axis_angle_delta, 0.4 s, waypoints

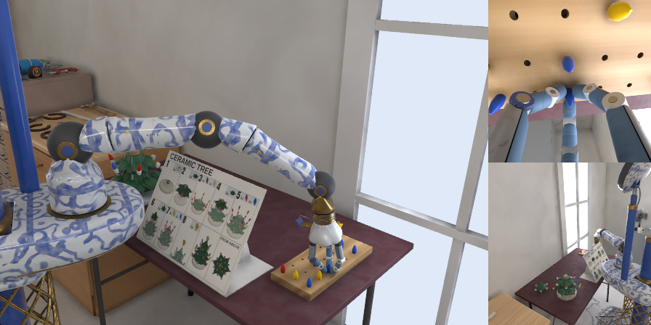R 671 -270 779, 14 -7 -99, 98 -16 15, 11, tips 0 -14 147, 11 6 147, -12 7 147. Base. Camera 25 -1152 1514, 37 85 -37, 92 -40 1

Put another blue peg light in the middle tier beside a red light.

position: 0.0 0.0 1.4; gripper: 0.0; thumb: 0.0 0.7 -0.3; index: -0.9 -0.5 -0.5; middle: 0.7 -0.4 -0.5
base: 0.0 0.0 0.0
